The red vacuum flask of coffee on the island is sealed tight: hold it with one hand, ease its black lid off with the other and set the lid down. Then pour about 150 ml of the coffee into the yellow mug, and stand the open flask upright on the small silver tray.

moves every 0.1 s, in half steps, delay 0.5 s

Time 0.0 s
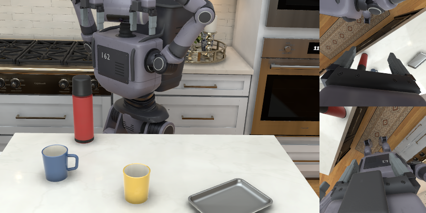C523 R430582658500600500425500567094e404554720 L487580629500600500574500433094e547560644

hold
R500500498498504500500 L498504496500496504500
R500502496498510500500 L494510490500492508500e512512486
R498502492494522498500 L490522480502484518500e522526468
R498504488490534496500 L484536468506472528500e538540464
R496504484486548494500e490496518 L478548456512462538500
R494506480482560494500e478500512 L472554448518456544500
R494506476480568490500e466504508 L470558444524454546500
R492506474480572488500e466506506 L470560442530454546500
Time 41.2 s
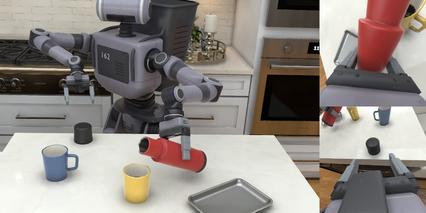C523 R422652614522550416403500475094e356608706 L520658511509578439432550554076e555631604

L502492500498498500500
L504492500498498502500
L510484500494498506500
L516476502490496512500
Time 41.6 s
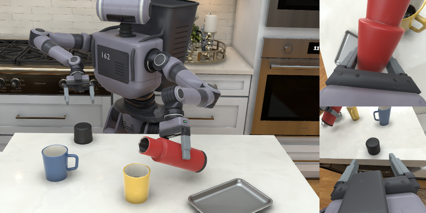C523 R422652614522550416403500475094e356608706 L520658511509578438432550554076e552638603

L522470500486494516500
L528464498482494520500
L532460498478494522500
L538456498476494524500
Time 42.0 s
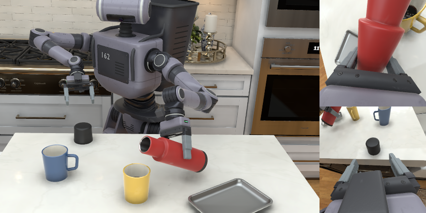C523 R422652614522550416403500475094e356608706 L521657511508577437430550552076e552640604

L544456496476492526500
L548458492476490526500
L548462490476490526500
L550464488476490526500
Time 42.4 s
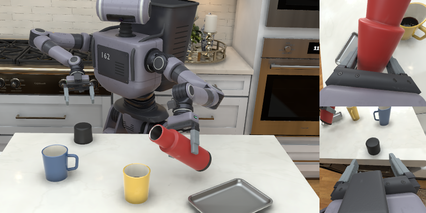C523 R422652614522550416403500475094e356608706 L527651510500569427421545543076e559640609

L552468484476490526500
L552470480476490526500
L548472472476492526500
L546476460476492526500
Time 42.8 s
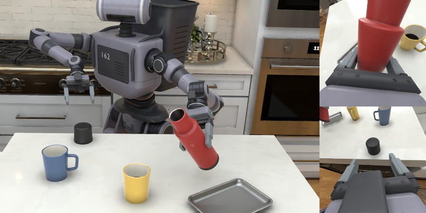C523 R422652614522550416403500475094e356608706 L536643508492554416411534531076e559650614

L542486446476492524500
L536496432476492524500
L532508428480492522500
L528524432486492518500
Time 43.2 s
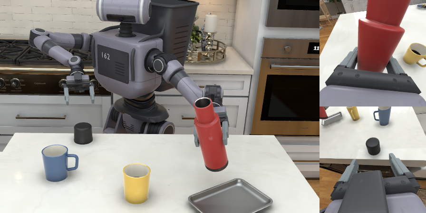C523 R422652614522550416403500475094e356608706 L547638503488537408404519520076e556656615

L524536448490494510500
L518538470
L510536486
L506528494
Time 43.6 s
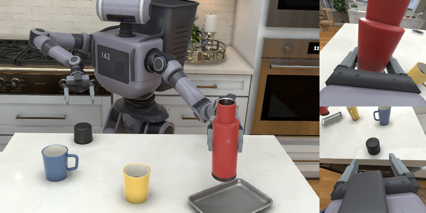C523 R422652614522550416403500475094e356608706 L555638489489518402401504512076e552654610

L502520498
L502510498
L500502500
hold
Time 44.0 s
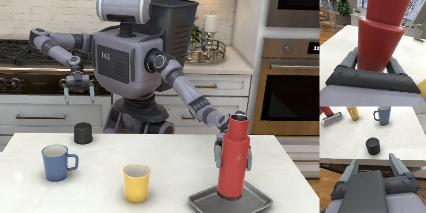C523 R422652614522550416403500475094e356608706 L559646481490513401400500510076e547651605

hold
L500496500500500502500
hold
L500496502
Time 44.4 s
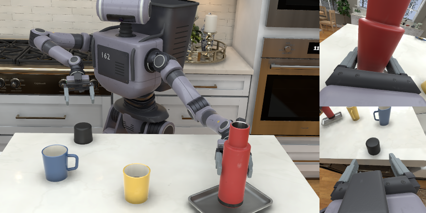C523 R422652614522550416403500475094e356608706 L559649481490514401401500510076e546651604

hold
hold
L500498500
L500502500
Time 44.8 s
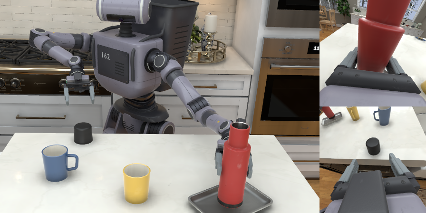C523 R422652614522550416403500475094e356608706 L559650481490514401401499510076e546651604

L500504502
L500506502
L500504502
L500504500
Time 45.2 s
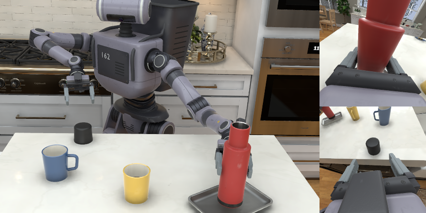C523 R422652614522550416403500475094e356608706 L559650481490514401401499510076e546651604

L500504500
L498506502
L500506502
L500506502
